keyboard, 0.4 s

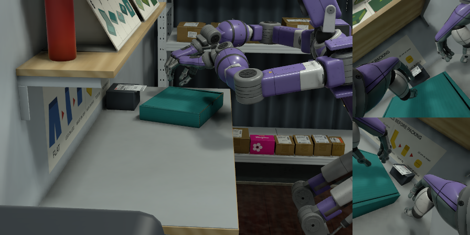R 2 567 2154, -25 97 -7, -93 -26 -25, 28, tips 15 24 124, 21 67 125, 4 67 125, -13 66 122. L 6 542 1996, -49 87 11, 84 50 -19, 27, tips 15 -27 124, 21 -69 125, 4 -70 125, -12 -72 122. Base. Camera 655, 0 33 94, 100 -1 0

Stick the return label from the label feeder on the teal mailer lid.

R> d1 w2 x8 thumb 0 4 0 index 0 -2 0 middle 0 -1 0 L> a53 f5 w11 q3 j3 z4 index 0 1 0 middle 0 1 0 ring 0 2 0
